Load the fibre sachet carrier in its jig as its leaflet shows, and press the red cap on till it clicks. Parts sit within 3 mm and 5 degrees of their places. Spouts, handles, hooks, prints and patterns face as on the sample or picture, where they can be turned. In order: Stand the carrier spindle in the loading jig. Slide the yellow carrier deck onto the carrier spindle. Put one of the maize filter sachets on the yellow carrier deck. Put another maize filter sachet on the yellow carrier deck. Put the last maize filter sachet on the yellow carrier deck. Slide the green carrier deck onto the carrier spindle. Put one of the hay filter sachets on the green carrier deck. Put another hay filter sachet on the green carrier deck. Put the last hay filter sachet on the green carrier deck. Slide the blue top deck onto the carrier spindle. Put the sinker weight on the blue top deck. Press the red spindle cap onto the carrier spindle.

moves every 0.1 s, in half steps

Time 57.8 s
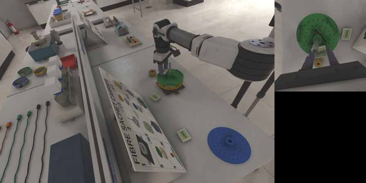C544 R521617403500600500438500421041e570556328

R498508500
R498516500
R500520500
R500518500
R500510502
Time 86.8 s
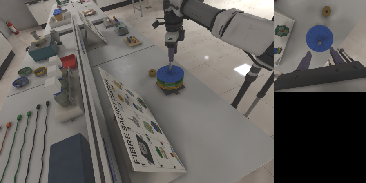C544 R532591396500600501540499591061e579545319

hold
hold
R500500500 B500498500
B502493500
B504485500
B507478500
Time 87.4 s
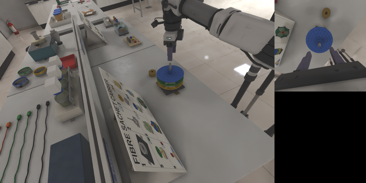C544 R530590398500600501540499592061e577545322

B509471500
B511466501
B512463501
B512461500
B512460500
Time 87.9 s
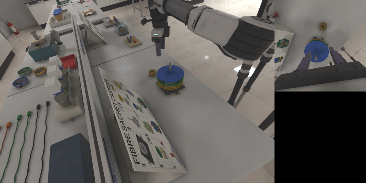C544 R518591412500600500540499592061e565545336

B512461500
B511464501
B510469500
B508474500
B506481500
